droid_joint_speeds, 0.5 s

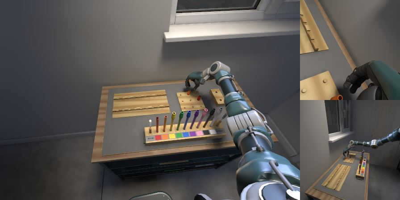R joints 43 36 -19 47 66 -62 -49, 661 -376 90, 0 0 -100, 87 49 0, 23, tips 15 28 124, 24 66 125, 6 66 126, -10 40 66, -22 40 59. Torso joints 822. Base. Head -10 52. Camera 128 -18 716, 60 -11 -79, -17 -98 0

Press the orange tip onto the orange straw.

[0.01, -0.07, 0.01, -0.19, 0.02, 0.09, -0.15, 0.76, 0.000, 0.000, 0.000, 0.000, 0.000, 0.000, 0.000, 0.000, 0.000, 0.000, 0.000, 0.000, 0.000, 0.000, 0.000, 0.000, 0.000, 0.000, 0.000, 0.00, 0.00]
